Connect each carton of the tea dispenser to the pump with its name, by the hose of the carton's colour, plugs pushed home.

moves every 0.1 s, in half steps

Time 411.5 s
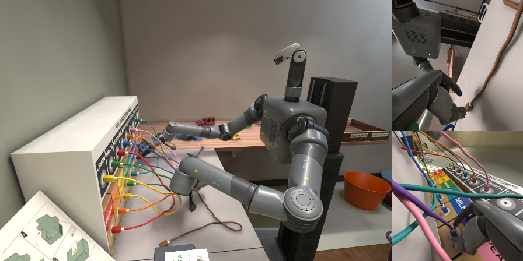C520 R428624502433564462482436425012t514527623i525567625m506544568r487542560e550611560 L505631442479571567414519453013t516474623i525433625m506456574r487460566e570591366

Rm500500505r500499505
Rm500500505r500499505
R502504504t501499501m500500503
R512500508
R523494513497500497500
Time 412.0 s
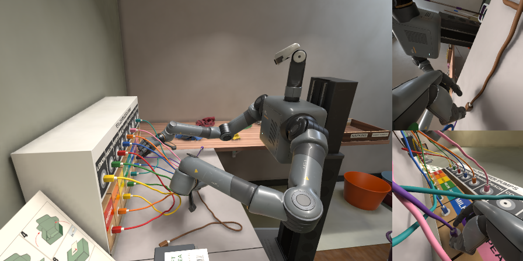C520 R429623503433564462482436425013t516526624i525567625m506544574r487540566e551612561 L505631442479571567414519453013t516474623i525433625m506456574r487460566e570591366

R530490520490504493500
R531488529484510488500
R524490530474520478500
R511494532465528473500
R500500533465532470500
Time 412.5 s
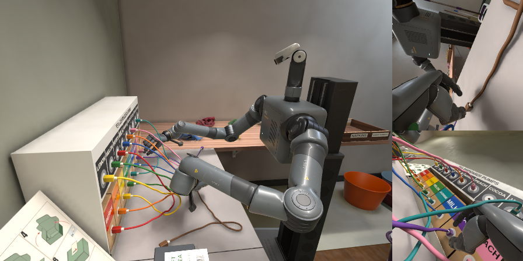C520 R436620509437566459462428442013t517526624i525567625m506544574r487540566e560617567 L505631442479571567414519453013t516474623i525433625m506456574r487460566e570591366

R497504533471536470500e521532462
R508504535476540470500e530550430
R525506540483544471500e542562402 L500502503
R548508548492548471500e552558403
R568510553500550470500e558544429
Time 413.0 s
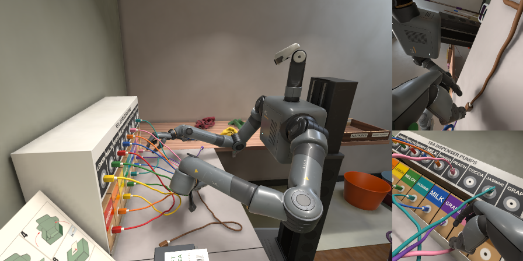C520 R442620518442575468428435476013t517526624i525567625m506544574r487540566e571628555 L505631442479571567414519453013t516474623i525433625m506456574r487460566e570591366

R584510554507548471500e561530467
R594512552510544474500e559524478
R599512549515540475500e555518488
R599510543519538477500e545512493
R598510545523538475500e535510486
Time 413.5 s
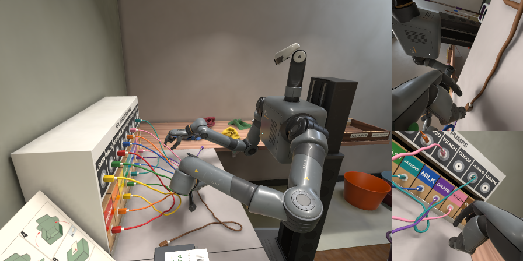C520 R467622531453588497412453503013t517526624i525567625m506544574r487540566e589633554 L505631442479571567414519453013t516474623i525433625m506456574r487460566e570591366

R596510543527540474500
R592510542532540472500
R586510539533540471500
R578508537536538470500
R571508533537536469500
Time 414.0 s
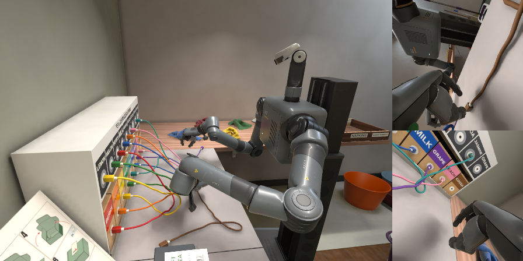C520 R489623542476592531408468523013t517526624i525567625m506544574r487540566e595635551 L505631442479571567414519453013t516474623i525433625m506456574r487460566e570591366

R562510533539536470500
R555512532539536470500
R546520532539536470500e461496480
R539528534537532472500e468498484
R532534536523520481500e493500493
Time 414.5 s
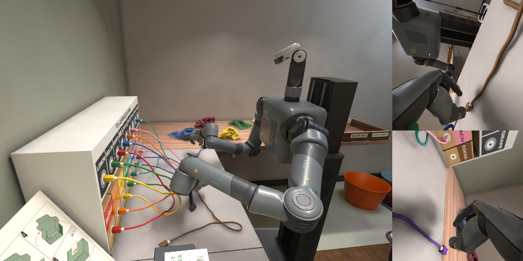C520 R506626551516575565413479545013t517526624i525567625m506544574r487540566e591634550 L505631442479571567414519453013t516474623i525433625m506456574r487460566e570591366

R524536536510508490500e514504491
R517526526e512504487
R508514512501500499500
hold
hold
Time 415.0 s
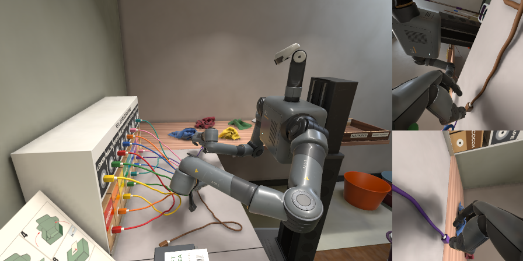C520 R510630556521571568414480547013t517526624i525567625m506544574r487540566e596635551 L505631442479571567414519453013t516474623i525433625m506456574r487460566e570591366

hold
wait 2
R499504501
R497504500
hold
hold
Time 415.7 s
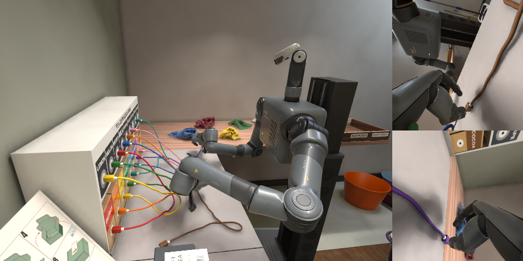C520 R510630556521571568414480547013t517526624i525567625m506544574r487540566e595635551 L505631442479571567414519453013t516474623i525433625m506456574r487460566e570591366

R502506504
R506514517
R512524531499502501500
R514528535e521502489
R512528528
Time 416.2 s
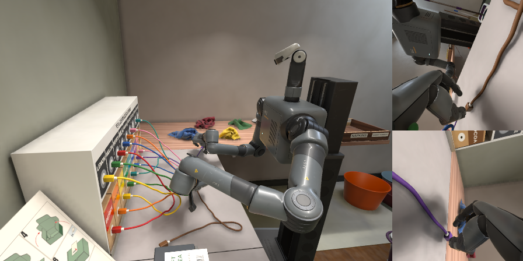C520 R512634561521571567415480548013t517526624i525567625m506544574r487540566e600635552 L505631442479571567414519453013t516474623i525433625m506456574r487460566e570591366

R508526518
R503522511
R500516506
R500510503
hold
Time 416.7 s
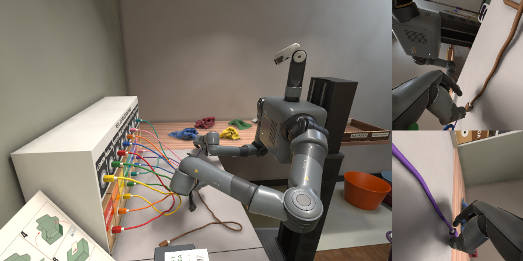C520 R513638563521571567415480548012t516526624i525567625m506544574r487540566e603635552 L505631442479571567414519453013t516474623i525433625m506456574r487460566e570591366

Rt501500500
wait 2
Rt501506500i499495500
hold
Rt501506500i499494500
Rt501506500i499494500
Rt501505500i500494500
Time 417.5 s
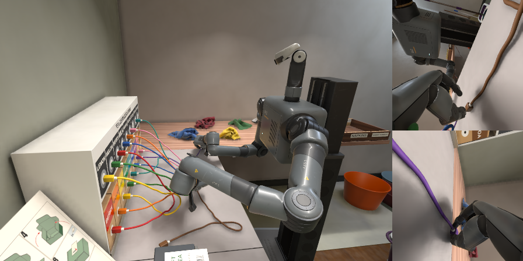C520 R513638563521571567415480548004t516532624i525561626m506544574r487540566e604635552 L505631442479571567414519453013t516474623i525433625m506456574r487460566e570591366

Rt501504499i500495498
Rt501510496i499489495m500500498r500500498
Rt502516494i499483493m500500497r500500497
Rt502510497i499490497m500500497
Rt502507498i499492497m500500497r500500497
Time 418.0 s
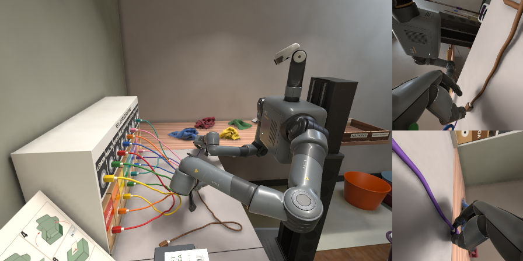C520 R513638563521571567415480548001t515534623i525560625m506544572r487540564e604635552 L505631442479571567414519453013t516474623i525433625m506456574r487460566e570591366

Rt503507498m500500497r500500497
R499504504m500500497
Rm500500497r500500497
hold
Rm500500497r500501497
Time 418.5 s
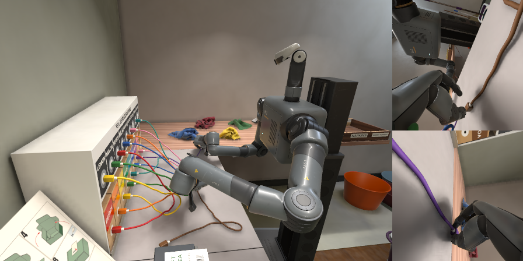C520 R513638563521571567415480548002t515533623i525560625m506544568r487540560e604635552 L505631442479571567414519453013t516474623i525433625m506456574r487460566e570591366

hold
Rm500500497r500501498
hold
hold
Rt503508498m500501499r500501499
hold
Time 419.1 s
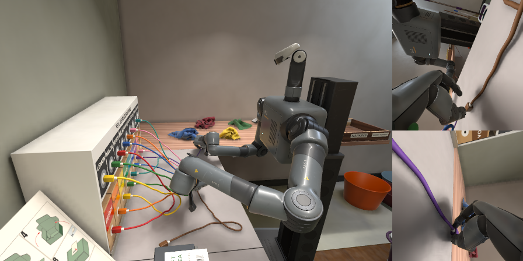C520 R513638563521571567415480548002t515533623i525560625m506544564r487542557e604635552 L505631442479571567414519453013t516474623i525433625m506456574r487460566e570591366

hold
hold
hold
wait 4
R497482500
R493460499500498500500
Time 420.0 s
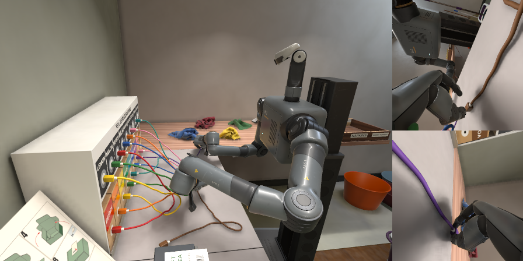C520 R513637563522571567415480548003t516533623i525560625m506545563r486543556e603635552 L505631442479571567414519453013t516474623i525433625m506456574r487460566e570591366

R480442495499480499500
R469436493497462497500
R450436489499450499500t502509497i499491497
R436442484499444499500t502511497i499489497
R427446481497442500500t503513496i499488496
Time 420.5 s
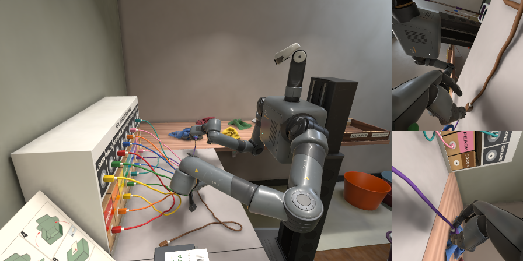C520 R501619560499572570403482517002t516534623i525560625m506545563r486543556e596634556 L505631442479571567414519453013t516474623i525433625m506456574r487460566e570591366

R423448480497440500500t503514496i499486495e439486522
R419446482497440500500t504516495i499484493e430480522
R416444482497440500500t504517494i499482492
R416442482497440500500
R414442480497440500500
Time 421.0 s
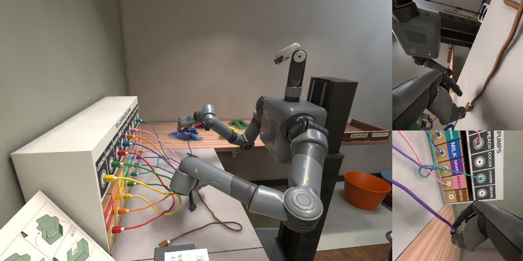C520 R479604554464573558408483464001t515534623i525559625m506545563r486543556e582629564 L505631442479571567414519453013t516474623i525433625m506456574r487460566e570591366

R414444483499440501500i499483493
R416444485499440501500
R419446485499442501500
R419448485499442501500
R419450487499440501500
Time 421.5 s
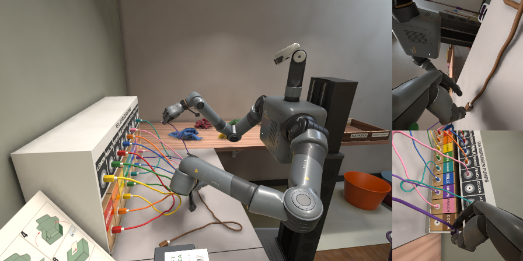C520 R456588547438572531440482422001t515534623i525559625m506545563r486543556e563616571 L505631442479571567414519453013t516474623i525433625m506456574r487460566e570591366

R420454489499440501500e412426500
R418462492499444501500e413424488
R419472493497450503500
R428484496497470500500
R442494498
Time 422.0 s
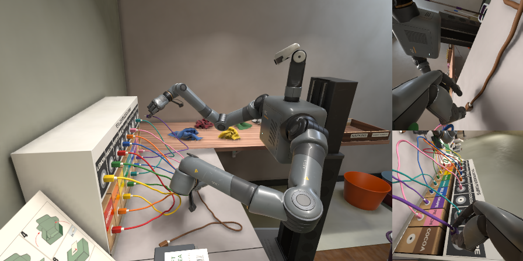C520 R435578543430571501480481404001t515534623i525559625m506545563r486543556e544597571 L505631442479571567414519453013t516474623i525433625m506456574r487460566e570591366

R465500500500498500500
R485504502 L500502503
Rt505515495i499486494
R499504504t505509498i499491497
Rt504507498i499492497
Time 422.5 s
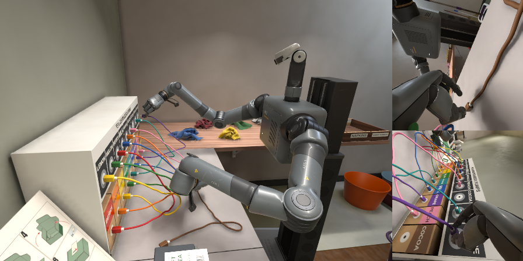C520 R430577542430571500481481404002t516534623i525559625m506545563r486543556e541594569 L505631442479571567414519453013t516474623i525433625m506456574r487460566e570591366

hold
hold
hold
hold
R495504506501492493500
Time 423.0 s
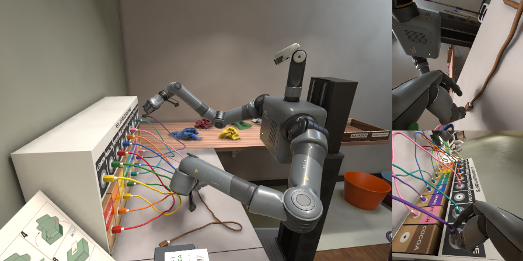C520 R430578542430572500481481404003t516533623i525559625m506545563r486543556e541594569 L505631442479571567414519453013t516474623i525433625m506456574r487460566e570591366

R490504507499484486500
R488502508499480483500t502510497
R489502506499480486500t502509498i499492498
R489502503500488492500
R487502502i499492497
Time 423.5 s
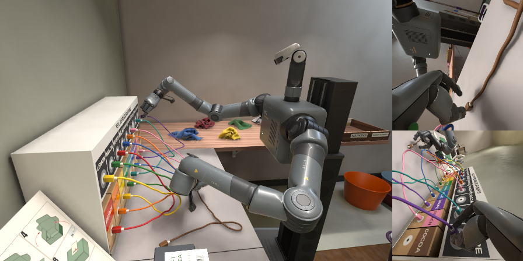C520 R428578543439579490493482402003t516533623i525560625m506545563r486543556e535582567 L505631442479571567414519453013t516474623i525433625m506456574r487460566e570591366

R486502501i499491497
R485502502
R486502501
R487502502i499491497
Rt502511497i499489496
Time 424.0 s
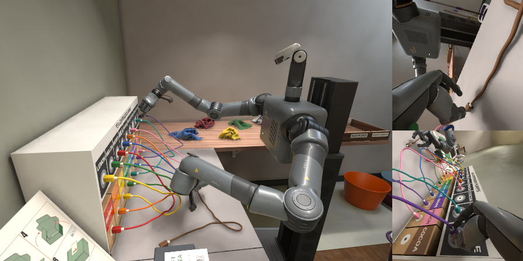C520 R426577542439579490493482402003t517533623i525560625m506545563r486543556e533579565 L505630442479571567414519453013t516474623i525433625m506456574r487460566e570591366

R490506502t502513496i499487495
R492506500t502515495i499486494
Rt503516495i499484494
Rt503518494i499483493
hold
